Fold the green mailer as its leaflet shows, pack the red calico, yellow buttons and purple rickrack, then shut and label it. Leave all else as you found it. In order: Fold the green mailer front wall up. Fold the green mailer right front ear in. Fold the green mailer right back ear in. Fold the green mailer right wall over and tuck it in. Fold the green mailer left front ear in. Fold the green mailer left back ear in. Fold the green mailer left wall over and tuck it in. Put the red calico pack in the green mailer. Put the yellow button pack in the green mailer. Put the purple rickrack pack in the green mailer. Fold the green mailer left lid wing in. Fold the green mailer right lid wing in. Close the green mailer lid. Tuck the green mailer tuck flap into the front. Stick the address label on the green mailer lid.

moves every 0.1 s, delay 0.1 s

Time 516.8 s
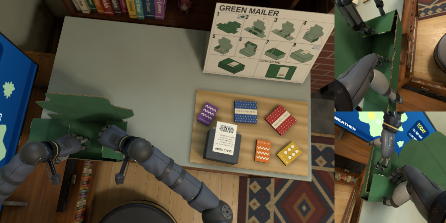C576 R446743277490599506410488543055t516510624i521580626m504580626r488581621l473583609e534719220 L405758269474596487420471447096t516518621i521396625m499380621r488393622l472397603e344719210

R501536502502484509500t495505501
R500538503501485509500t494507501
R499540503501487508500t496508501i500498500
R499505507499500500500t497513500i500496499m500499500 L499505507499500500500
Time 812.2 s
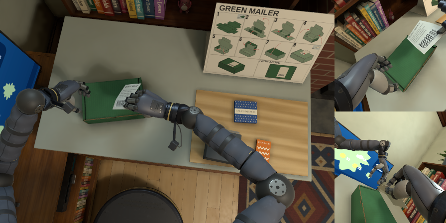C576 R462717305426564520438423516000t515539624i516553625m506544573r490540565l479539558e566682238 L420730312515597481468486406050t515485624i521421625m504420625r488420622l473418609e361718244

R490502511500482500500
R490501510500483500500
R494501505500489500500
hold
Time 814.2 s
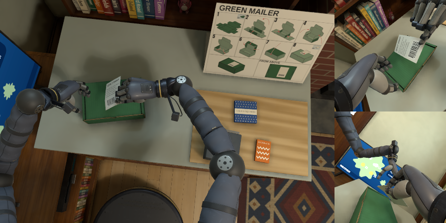C576 R454724312424564491436423493000t515539624i516553625m506544573r490540565l479539558e536685254 L420730312515597480468486406050t515485624i521421625m504420625r488420622l473418609e361718244

R496519502
R500514499
R504513498
R506513497
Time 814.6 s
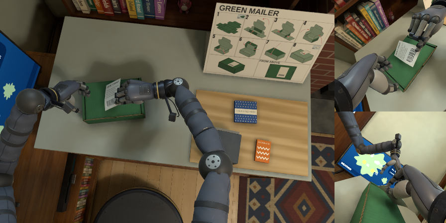C576 R452732313424564491436423493000t515539624i516553625m506544573r490540565l479539558e530692254 L420730312515597480468486406050t515485624i521421625m504420625r488420622l473418609e361718244

R506514497
R505514497
R504513497
R503512497
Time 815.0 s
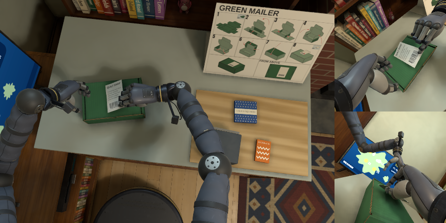C576 R455737312424564492436423493000t515539624i516553625m506544573r490540565l479539558e530695253 L420730312515597480468486406050t515485624i521421625m504420625r488420622l473418609e361718244

R503512498
R503511499
hold
R500502500
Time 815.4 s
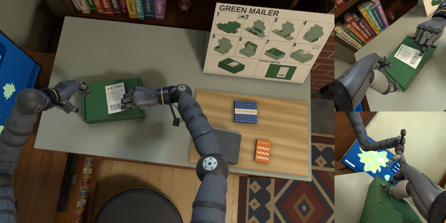C576 R456743311424564491436423493000t515539624i516553625m506544573r490540565l479539558e529698253 L420730312515597480468486406050t515485624i521421625m504420625r488420622l473418609e361718244

hold
hold
R501499499500502499500 L510502504500500501500
R501499499500503499500 L521504510500501502500
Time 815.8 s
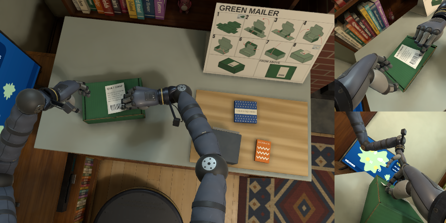C576 R456743311424564492436423493000t515539624i516553625m506544573r490540565l479539558e528699253 L420730312515597480468486406050t515485624i521421625m504420625r488420622l473418609e361718244

R502499499500503500500 L533505516501501504500
R502500499500503501500e509495499 L540507519501500505500
Re505496500 L543508520501500505500
R500500499500501500500 L541509520501501505500
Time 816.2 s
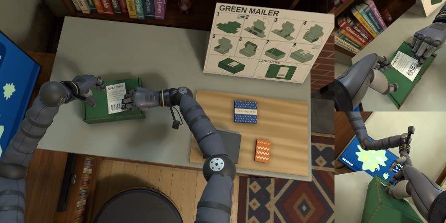C576 R456743310423564495436423496000t515539624i516553625m506544573r490540565l479539558e533697252 L434733319509598481468484406050t515485624i521421625m504420625r488420622l473418609e371717251

L530515515
R500500500 L518520509501500502500
L507521503
L502516500
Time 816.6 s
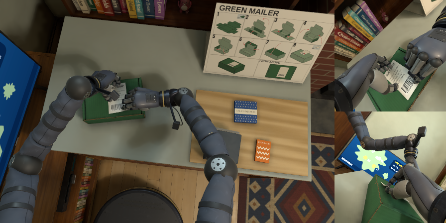C576 R457743310423564496436423497000t515539624i516553625m506544573r490540565l479539558e534696252 L445739325505598481468483407050t515485624i521421625m504420625r488420622l473418609e384716257

L500512500
L500508500
hold
hold
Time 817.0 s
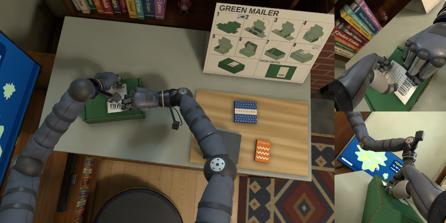C576 R456743310423564496436423497000t515538624i516553625m506544573r490540565l479539558e534696252 L446743325505598482468485406049t515485624i521421625m504422624r488420622l473418609e384718255

hold
Rt501498500i500503500 Lm500498502
Rt500492500i499509500m500500501r500500501l500500501
Rt500488500i498513500m500500502 Lm500497502
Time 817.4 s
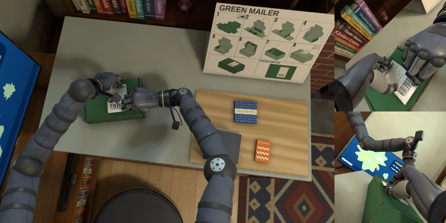C576 R456743310423564496436423497000t515538624i516554625m506544573r490540565l479539558e534697252 L446743325505598483468485406049t515485624i521421625m504422624r488420622l473418609e384718255

Rt501489500i499511500
Rt501491500
Rt501492500i500503500 Lm500496502
Rt501492501
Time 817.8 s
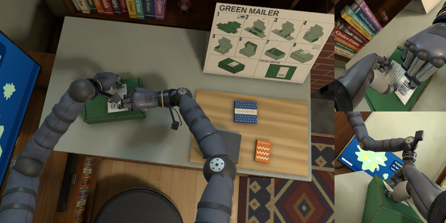C576 R456742310423564496436423496010t515530623i515566625m507544575r490540566l479539559e534697252 L446743325505598483468485406049t515485624i521421625m504422625r488420622l473418609e384718255

R502501501t501492501 Lm500495502
R501501501t500492501
R502501501t500492501 Lm500494502
R502500501
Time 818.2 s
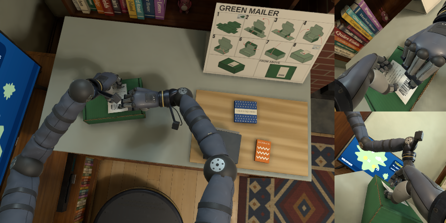C576 R456742310423564496436423496013t516528623i515567625m507544575r490540566l479539559e534696252 L446743325505598483468485406049t515485624i521421625m504422625r488420622l473418609e384718255

R503499501t499493502
R504499501 Lm500494502
R504499501 Lm500493502
R504499501
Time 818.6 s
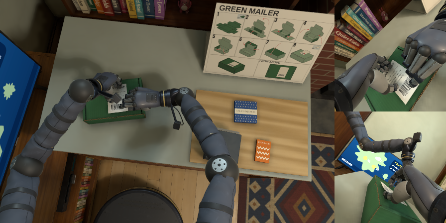C576 R458741310423564496436423497016t515524625i515567625m507544575r490540566l479539559e535696252 L446743325505598483468485406049t515485624i521421625m504422625r488420622l473418609e384718255

R505500501
R506500501t499498501
R507501501 Lm500492502
R508501502t499499500
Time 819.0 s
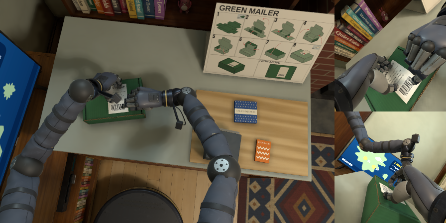C576 R460741310423564496436423497017t515523625i515567625m507544575r490540566l479539559e536695252 L446743325505598483468485406049t515485624i521421625m504422625r488420622l473418609e384718255

R509501502t499500500
R509501501
R509501501t500501499 Lm500491502
hold
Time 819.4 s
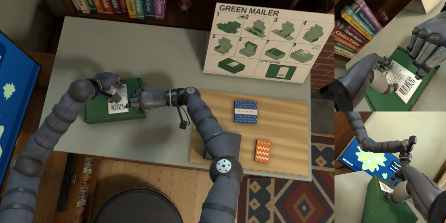C576 R463741310423564496436423497016t514524625i515567625m507544575r490540566l479539559e538695251 L446743325505598483468485406049t515485624i521421625m504422625r488420622l473418609e384718255

R502500501t501501499 Lm500491501
R500500501t501502500
hold
Lm500491502
R502500504500502500500
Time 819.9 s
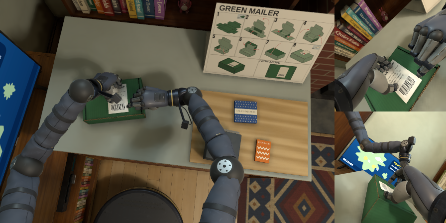C576 R464741311423564496436423497015t515525624i515567625m507544575r490540566l479539559e538695251 L446743325505598483468485406049t515485624i521421625m504421625r488420622l473418609e384718255

R504499507500505501500 Lm500490502
R505498509500506501500
R505498508500506501500
R504500508500505501500 Lm500490503
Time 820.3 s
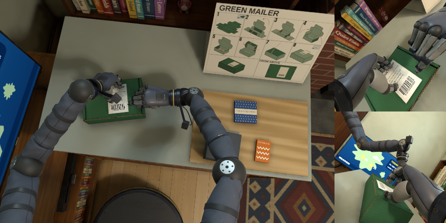C576 R466740313423564500436423500014t515526625i515567625m507544575r490540566l479539559e540695250 L446743325505598483468485406049t515485624i521421625m504421625r488420622l473418609e384718255

R504504506500504501500 L501505500
R502507504500503500500 L507505498
R501508502 L513505495499500500500
L513505485
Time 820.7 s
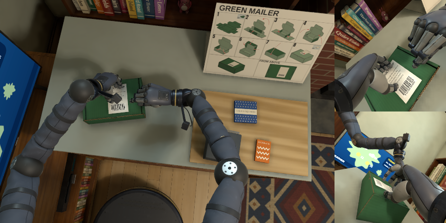C576 R467741315422563504437422504014t515526625i515567625m507544575r490540566l479539559e542696250 L446743325505598483469485406049t515485624i521421625m504421625r488420622l473418609e384718255

L508506474m501492502
Rt499496500 L505507468m502496501
L503508467m502501501
Rt499495501 L503508467m501506500
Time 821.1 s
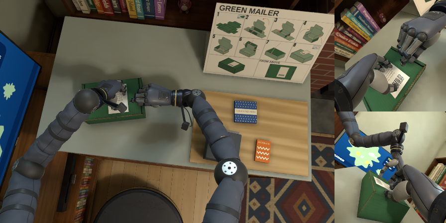C576 R467742315422563505437422504011t516530624i515567625m507544575r490540566l479539559e541697249 L450742316505599485469487406055t515485624i521421625m504410627r488420622l473418609e383722253

Rt499494501 L502509468m500509500e490508490
L493509474m500512500
Rt499493501 L483507483m500510500
Rt499492501 L480505499m500507500
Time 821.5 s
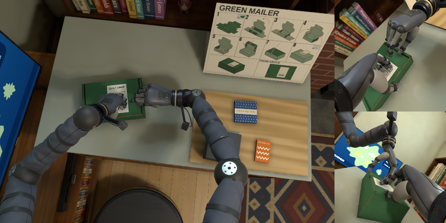C576 R467742315422563505437422504011t515529624i515567625m507544575r490540566l479539559e541697249 L450743304505599485468487406052t515485624i521421625m505416626r488420622l473418609e379725248

L484504514m499505500
R501503501t499492501 L489503525
Rt499492501 L494502529m499498501
Rt499491501 L496502531m499495501
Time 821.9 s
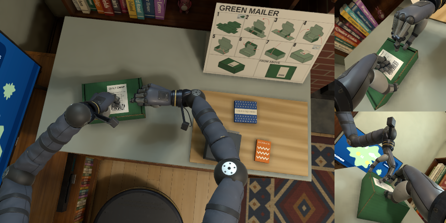C576 R467742315422563505437422504012t515528624i515567625m507544575r490540566l479539559e541697249 L444744308505598483468485406047t515485624i521421625m504426625r488422622l473418609e375724248

L496502532m500494501
L496502531m500493501r499498500
Rt499490501 L496502527i500498500m500493501
Rt499490502 L497503517i500499500m500492502r499497500
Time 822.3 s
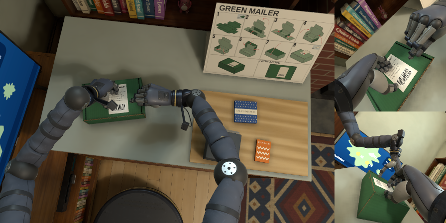C576 R467742315422563505437422504012t515528624i515567625m507544575r490540566l479539559e541697249 L443743319505598482468485406047t515485624i521422625m504425625r488421622l473418609e380720253

Lr500498500
Rt499489502 Lm499492502
Lm499491502r501501500
R501503501 L499502501
R502496500 L498495501m499490502r500501500
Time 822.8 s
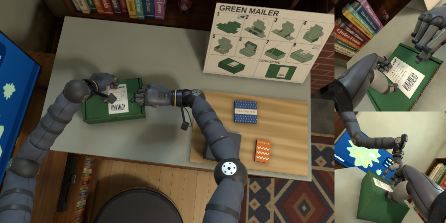C576 R467742315422563505437422504013t515527625i515567625m507544575r490540566l479539559e541697249 L442743325505598483468485406048t515485624i521421625m504424625r487419621l473418609e381718254

R503488500 L498487500
R504481500 L498481499m500496500
R503479498t500501499 L499480497m501504499
R501486498t501507499 L499486498m501506499
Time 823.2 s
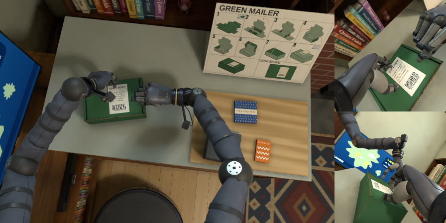C576 R468739316423563505437423504022t514519626i515567625m507544575r490540566l479539559e545693249 L441740325505598482469484406053t515485624i521421625m503414627r487420622l473418609e380717255

Rt501508499
hold
L500501500m500501500
R502499499t500497500i500505500 L499499498t500505500i500496500m500496500r500496500l500496500
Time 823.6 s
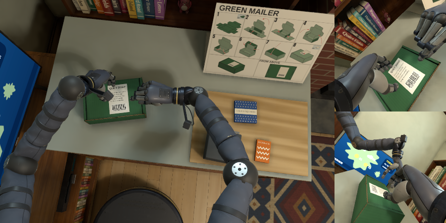C576 R468734315423563505437422504015t515525625i515567625m507544575r490540566l479539559e547691249 L441735324505598482469484406050t515485624i521421625m504420626r487420622l473418609e380715256

R510491495500502500500t500488500i500513500 L493492489503497501500t500513500i500487500m500488500r500487500l500488498
R520482490500505500500t500480500i500521500 L486483480506495501500t500514500i500487500m500487500r500487500l500488498
R529474486500508500500t500481500i500519500e545478477 L481476471508493501500
R534470483500510500500e547474472 L478472466509491502500
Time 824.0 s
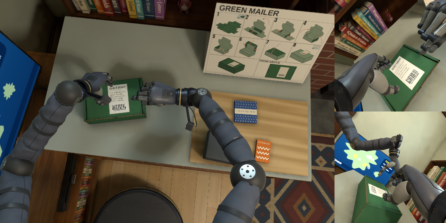C576 R471732314423563507437422506025t515519625i515575625m507544575r490540566l479539559e553688246 L439733322504599485471487405065t515493625i521413626m504413626r487412622l473410608e376716254

R536468483500510500500e545475467 L477470464509491503500
R535469483500509501500 L477471466509492503500
R531473485500508501500 L479475470508492502500
R525478489500506500500 L483480475506494502500
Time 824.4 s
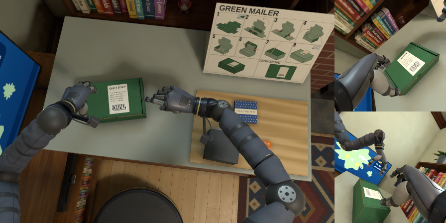C576 R487717307425563519439422515049t515503625i515591625m506544575r490540566l479539559e572678232 L428719306502600501485502401078t515500624i521407625m504407626r487407622l473405607e365716248

R514487494500503500500 L490488486503497501500
hold
hold
hold
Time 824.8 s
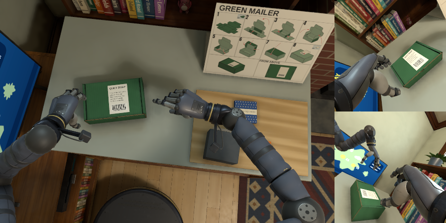C576 R494711303426563524440422519049t515503625i515591625m506544575r490540566l479539559e579675225 L424714300501600508490508401078t515500624i521407625m504407626r487407622l473405607e361716246

hold
hold
hold
hold
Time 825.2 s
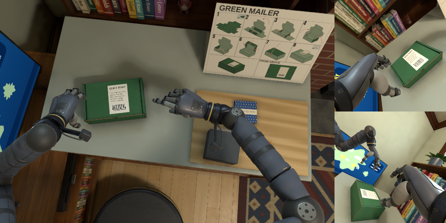C576 R494711304426563523440422519049t515503625i515591625m506544575r490540566l479539559e579675225 L424714300501600507490507401078t515500624i521407625m504407626r487407622l473405607e361716247

hold
hold
hold
hold
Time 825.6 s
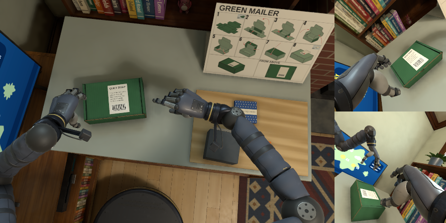C576 R494711304426563523440422519049t515503625i515591625m506544575r490540566l479539559e579675225 L424714300501600507490507401078t515500624i521407625m504407626r487407622l473405607e361716247

hold
hold
hold
hold
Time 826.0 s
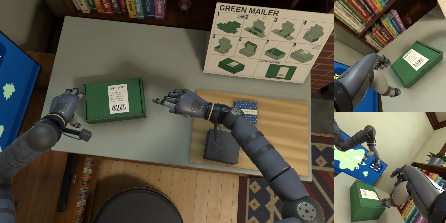C576 R494711304426563523440422519049t515503625i515591625m506544575r490540566l479539559e579675225 L424714300501600507490507401078t515500624i521407625m504407626r487407622l473405607e361716247

hold
hold
hold
hold
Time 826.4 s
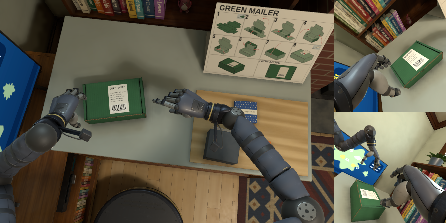C576 R494711304426563523440422519049t515503625i515591625m506544575r490540566l479539559e579675225 L424714300501600507490507401078t515500624i521407625m504407626r487407622l473405607e361716247

done
